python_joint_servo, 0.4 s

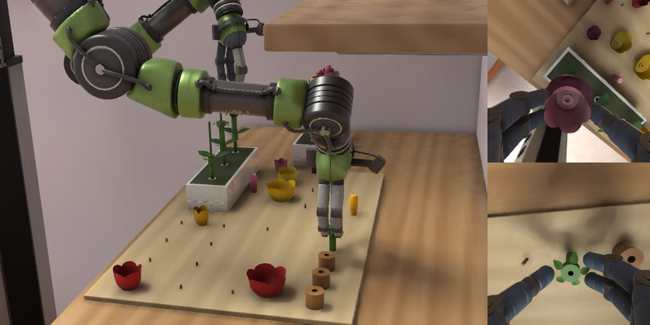R joints -4 32 53 40 -84 90, 649 -107 60, 0 0 -100, 0 -100 0, 29, tips 0 -23 145, 12 23 146, -12 23 146. L joints 15 -10 137 37 -106 128, 381 239 221, -1 2 -100, 59 -81 -3, 38, tips 0 27 145, 12 -27 147, -12 -28 147. Torso joints 768. Base. Camera 797 -1203 546, -25 91 -32, 97 25 -4
right.servo_j([-0.074, 0.561, 0.920, 0.706, -1.458, 1.567])
right.gripper.move(0.029)
right.move_thumb(0.000, -0.023, 0.145)
right.move_index(0.012, 0.023, 0.146)
right.move_middle(-0.012, 0.023, 0.146)
left.servo_j([0.260, -0.179, 2.388, 0.647, -1.855, 2.242])
left.gripper.move(0.038)
left.move_thumb(0.000, 0.027, 0.145)
left.move_index(0.012, -0.027, 0.147)
left.move_middle(-0.012, -0.028, 0.147)
torso.move(0.768)
base.move(0.000, 0.000, 0.000)

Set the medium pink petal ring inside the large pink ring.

right.servo_j([-0.073, 0.563, 0.907, 0.707, -1.449, 1.559])
right.gripper.move(0.028)
right.move_index(0.012, 0.022, 0.146)
left.servo_j([0.263, -0.199, 2.362, 0.640, -1.819, 2.212])
left.gripper.move(0.023)
left.move_thumb(0.000, 0.025, 0.145)
left.move_index(0.012, -0.025, 0.147)
left.move_middle(-0.012, -0.025, 0.146)
